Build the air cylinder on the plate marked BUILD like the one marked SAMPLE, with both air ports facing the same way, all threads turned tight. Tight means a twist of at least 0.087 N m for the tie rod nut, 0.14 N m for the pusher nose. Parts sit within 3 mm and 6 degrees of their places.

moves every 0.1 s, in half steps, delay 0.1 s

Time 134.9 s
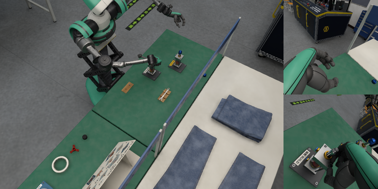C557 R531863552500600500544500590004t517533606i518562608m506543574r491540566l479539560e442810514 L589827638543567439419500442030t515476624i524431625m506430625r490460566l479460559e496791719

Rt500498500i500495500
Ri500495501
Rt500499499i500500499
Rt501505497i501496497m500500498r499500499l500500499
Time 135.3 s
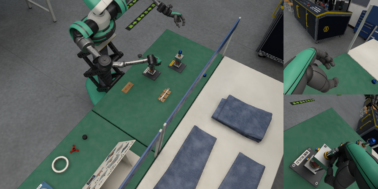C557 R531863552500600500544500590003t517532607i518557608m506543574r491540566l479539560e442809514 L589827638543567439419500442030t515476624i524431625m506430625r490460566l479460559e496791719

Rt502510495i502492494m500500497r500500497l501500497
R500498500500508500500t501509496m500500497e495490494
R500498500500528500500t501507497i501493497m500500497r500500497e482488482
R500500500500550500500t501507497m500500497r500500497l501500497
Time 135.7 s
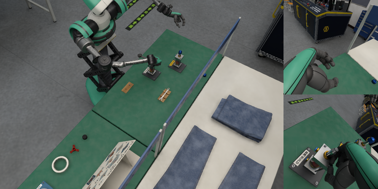C557 R531863552500600500552500585000t518536605i519555606m506544571r491540563l479539557e440808512 L589827638543567439419500442030t515476624i524431625m506430625r490460566l479460559e496791719

R500500500500564500500t501508497i501493497m500500497
R499502498500570500500t501509497i502492496m500500497r500500497e474464475
R499502498500574500500t501510496i502491495m500500497r500500497l500500498
R498502501500578500500t501511495i501490494m500500497l500500498e491472491
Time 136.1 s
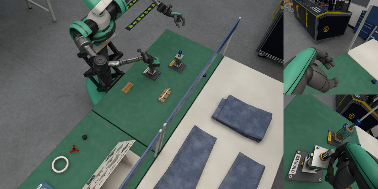C557 R531863552500600499587500549000t517536605i521555607m506544567r491540559l480539554e434801507 L589826638543567439419500442030t515476624i524431625m506430625r490460566l479460559e496791719

R498502501500582500500t502511495m500500497r499501498l500501498e496492497
R498502501500584500500m500500497
R497502499500586500500m500501498l500501499
R497502499498584501500r500501499l500501499
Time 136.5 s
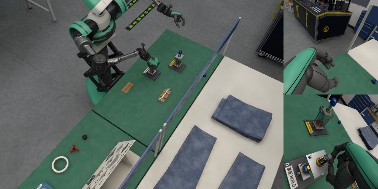C557 R530863552500600500600500497000t516537605i522555607m506544564r490541558l479540552e434800507 L589827638543567439419500442030t515476624i524431625m506430625r490460566l479460559e496791719

R497502499498580501500
R497502499498574501500e542502535
R499502498498566501500t504510495i499490494r500501499l500501499
R499502498498554501500
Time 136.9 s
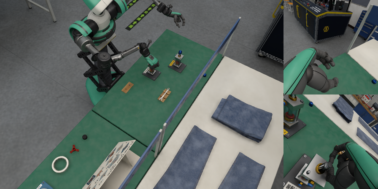C557 R530863552500600500583500444000t516536605i522554607m506545563r490541557l479541551e441801512 L589827638543567439419500442030t515476624i524431625m506430625r490460566l479460559e496791719

R499502498499532503500
R499502498501512502500
hold
hold
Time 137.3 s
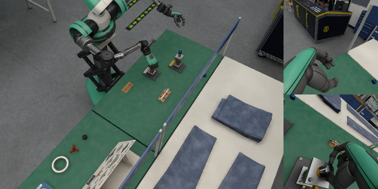C557 R529863551501600500570500429000t517536605i522554607m506545563r490542556l478542551e445802516 L589827638543567439419500442030t515476624i524431625m506430625r490460566l479460559e496791719

R502500499t503508497i499492496r500501500
R502498499499496503500t501502499i500498499r500501500
R502494499499472503500t500499500i500501500r500499500
R503490501500446500500r500499500e469488471
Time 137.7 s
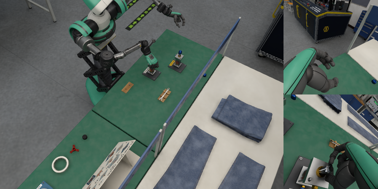C557 R530863551499600500576500435000t517535606i522555608m506545563r490542556l478542551e444801515 L589827638543567439419500442030t515476624i524431625m506430625r490460566l479460559e496791719

R503490501502428499500t500498500i501502499e459486463
R501494502503418501500t500497501i501503500e457492464
R501498502501410502500t500496500i500506500m500500502r500500501l500499501
R502498504502406499500t500498500i498505501m500499506r500499504
